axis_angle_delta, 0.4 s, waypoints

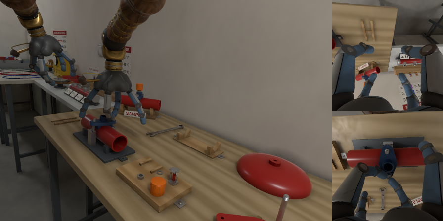R 571 42 978, 0 0 -100, 73 68 0, 10, tips 0 -14 162, 116 0 176, 0 16 163, -116 0 176. L 499 406 1087, 39 15 -91, -70 69 -19, 110, tips 0 65 179, 64 0 179, 0 -65 179, -65 0 178. Base. Camera 199 -593 1238, 69 67 -29, 71 -69 9

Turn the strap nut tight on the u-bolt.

right position: 0.0 0.0 -0.1; rotation: -0.01 0.01 1.00 43.5; gripper: 1.8; thumb: 0.0 -0.3 0.0; index: 0.0 0.0 0.0; middle: 0.0 0.4 0.0; ring: 0.0 0.0 0.0
left position: 0.0 -0.1 0.0; rotation: 0.30 0.86 0.41 0.3; gripper: 11.0; thumb: 0.0 0.0 0.0; index: 0.0 0.0 0.0; middle: 0.0 0.0 0.0; ring: 0.0 0.0 0.0
base: 0.0 0.0 0.0
